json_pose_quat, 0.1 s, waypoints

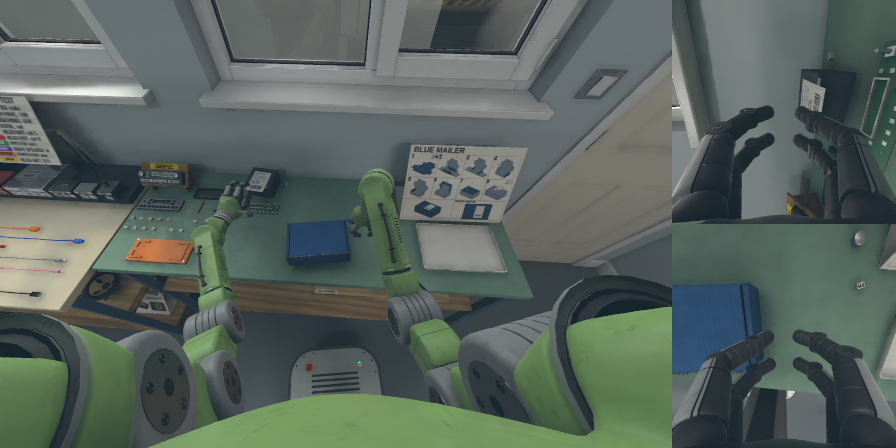R 517 -128 125, 14 0 -99, 1 -100 0, 20, tips 18 -18 147, 18 18 146, -18 18 147, -18 -18 146. L 720 311 145, 96 -23 -14, -14 3 -99, 22, tips 19 19 147, 18 -19 147, -18 -19 147, -18 19 147. Base. Camera 104 -4 783, 56 -4 -83, -6 -100 0
{"right": {"position": [0.517, -0.128, 0.125], "rotation": [0.000, -0.998, -0.007, -0.069], "gripper": 0.020, "thumb": [0.018, -0.018, 0.147], "index": [0.018, 0.018, 0.146], "middle": [-0.018, 0.018, 0.147], "ring": [-0.018, -0.018, 0.146]}, "left": {"position": [0.720, 0.311, 0.145], "rotation": [0.406, -0.468, 0.592, -0.515], "gripper": 0.022, "thumb": [0.019, 0.019, 0.147], "index": [0.018, -0.019, 0.147], "middle": [-0.018, -0.019, 0.147], "ring": [-0.018, 0.019, 0.147]}, "base": [0.000, 0.000, 0.000]}

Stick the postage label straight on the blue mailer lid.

{"right": {"position": [0.518, -0.128, 0.126], "index": [0.018, 0.018, 0.147], "ring": [-0.018, -0.018, 0.147]}, "left": {"position": [0.736, 0.309, 0.088], "rotation": [0.406, -0.464, 0.594, -0.516], "middle": [-0.018, -0.018, 0.146]}}
